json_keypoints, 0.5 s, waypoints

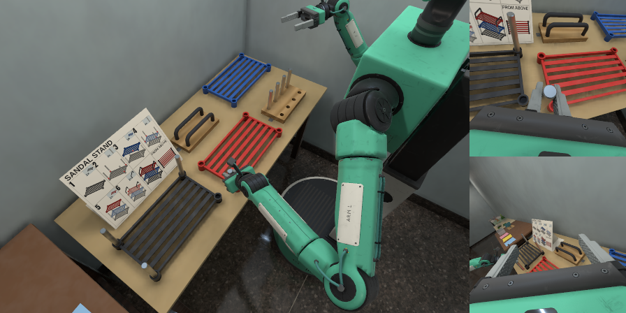R 517 -139 501, 50 86 -15, 82 -52 -24, 110. L 382 408 180, 73 -21 -65, -25 -97 3, 19. Base. Camera 9 816 1074, 37 -44 -82, -77 -64 0
{"right": {"points": [457.6, -241.6, 518.1, 463.8, -105.3, 516.2, 570.5, -172.6, 484.8]}, "left": {"points": [293.5, 433.2, 257.7, 376.8, 389.6, 180.6, 386.4, 427.1, 179.5]}, "base": [0.0, 0.0, 0.000]}

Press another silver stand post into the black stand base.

{"right": {"points": [457.3, -242.0, 518.1, 463.5, -105.6, 516.2, 570.3, -172.9, 485.0]}, "left": {"points": [310.6, 460.9, 253.8, 395.2, 426.3, 175.5, 400.3, 445.6, 175.0]}}
